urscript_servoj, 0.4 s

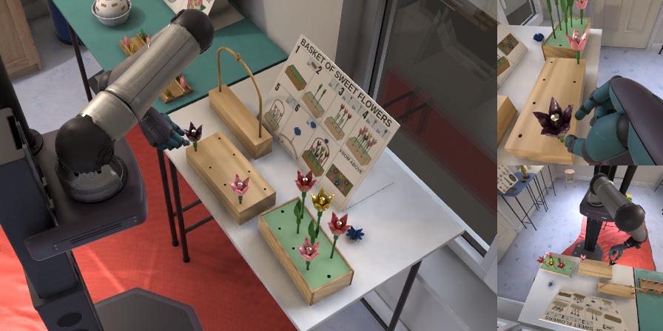R joints -30 81 45 105 90 -95 54, 330 243 936, 60 0 -80, 1 -100 0, 12, tips 15 28 125, 15 66 126, 6 44 74, -10 40 66, -21 39 60. Torso joints 876. Base. Camera 10 -904 2284, 26 57 -78, 91 -41 0
servoj([-0.5313, 1.4216, 0.7811, 1.8341, 1.5687, -1.6513, 0.9504])
rq_move(223)
set_thumb([0.015, 0.028, 0.125])
set_index([0.015, 0.066, 0.126])
set_middle([0.006, 0.044, 0.074])
set_ring([-0.010, 0.040, 0.066])
set_little([-0.021, 0.039, 0.060])
set_torso([0.876])
set_base([0.000, 0.000, 0.0000])

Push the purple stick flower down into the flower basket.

servoj([-0.5265, 1.4895, 0.7136, 1.7365, 1.5012, -1.5927, 0.9005])
rq_move(247)
set_thumb([0.015, 0.034, 0.125])
set_index([0.015, 0.059, 0.126])
set_middle([0.006, 0.044, 0.073])
set_ring([-0.010, 0.040, 0.065])
